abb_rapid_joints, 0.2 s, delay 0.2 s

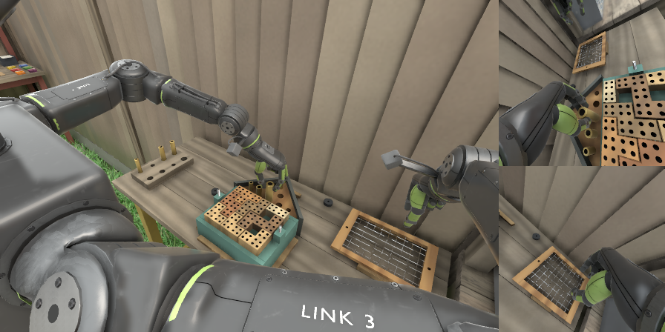R joints -48 114 36 87 104 -41 3, 541 -436 190, -1 0 -100, 99 16 -1, 24, tips 15 20 124, 15 74 126, 6 44 74, -10 40 66, -22 39 59. L joints 94 12 -105 86 84 -39 20, 497 -102 119, -1 -2 -100, -50 86 -1, 17, tips 15 -30 124, 24 -61 125, 6 -61 125, -10 -43 56, -22 -42 50. Torso joints 447. Base. Camera 35 -377 593, 63 48 -60, 61 -79 1
T_ROB_R: MoveAbsJ [-47.6,113.8,36.2,87.5,104.4,-40.6,3.5], vmax, fine, tool0;
T_ROB_R: g_MoveTo 24.1;
T_ROB_R: Set_thumb [15.4,19.6,124.2];
T_ROB_R: Set_index [15.0,73.8,125.7];
T_ROB_R: Set_middle [6.4,43.6,74.1];
T_ROB_R: Set_ring [-10.2,40.1,66.2];
T_ROB_R: Set_little [-21.8,39.3,59.3];
T_ROB_L: MoveAbsJ [94.4,12.2,-105.5,86.2,84.2,-39.1,19.6], vmax, fine, tool0;
T_ROB_L: g_MoveTo 16.7;
T_ROB_L: Set_thumb [15.4,-29.6,124.1];
T_ROB_L: Set_index [24.2,-61.5,125.4];
T_ROB_L: Set_middle [6.3,-61.2,125.2];
T_ROB_L: Set_ring [-10.1,-43.2,55.6];
T_ROB_L: Set_little [-22.0,-42.1,50.4];
Set_torso [446.8];
Set_base [0.0,0.0,0.0];

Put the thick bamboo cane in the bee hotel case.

T_ROB_R: g_MoveTo 24.2;
T_ROB_R: Set_thumb [15.5,19.3,124.2];
T_ROB_R: Set_index [14.7,74.3,125.6];
T_ROB_R: Set_middle [6.4,43.7,74.3];
T_ROB_R: Set_ring [-10.3,40.1,65.6];
T_ROB_R: Set_little [-21.0,39.4,58.7];
T_ROB_L: MoveAbsJ [93.2,12.0,-106.0,85.7,83.0,-38.3,19.9], vmax, fine, tool0;
T_ROB_L: g_MoveTo 1.7;
T_ROB_L: Set_thumb [16.2,-40.1,121.4];
T_ROB_L: Set_index [22.9,-54.9,123.4];
T_ROB_L: Set_middle [6.1,-55.5,123.0];
T_ROB_L: Set_ring [-10.2,-43.5,55.4];
T_ROB_L: Set_little [-21.6,-42.1,50.3];
